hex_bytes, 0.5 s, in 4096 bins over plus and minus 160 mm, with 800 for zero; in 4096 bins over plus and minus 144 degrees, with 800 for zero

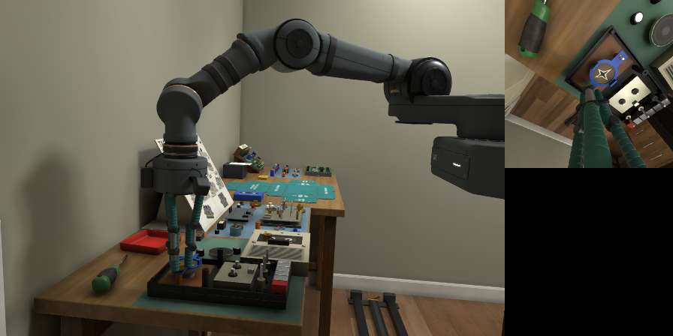R -131 284 763, -1 100 0, 24 0 97, 20. Base. Camera 350, 0 13 99, 100 -3 0

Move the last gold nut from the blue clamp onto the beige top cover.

8038007FC7FB805476EBF800800800
